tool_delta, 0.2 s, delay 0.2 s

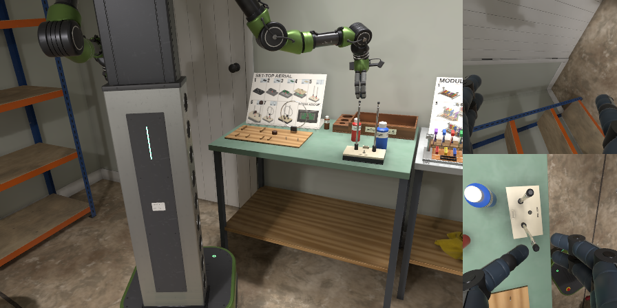R 507 357 1450, -1 96 -26, -43 -24 -87, 25, tips 0 -22 145, 12 21 146, -12 21 147. L -496 286 1617, 3 50 87, -2 87 -50, 126, tips 0 75 145, 12 -74 147, -12 -74 147. Base. Camera 1367, -2 37 93, 100 6 0

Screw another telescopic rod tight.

R484512496510524426501t500499500i500500500m500501500 L500500500500500500500t500500500i500500500m500500500 B500500500
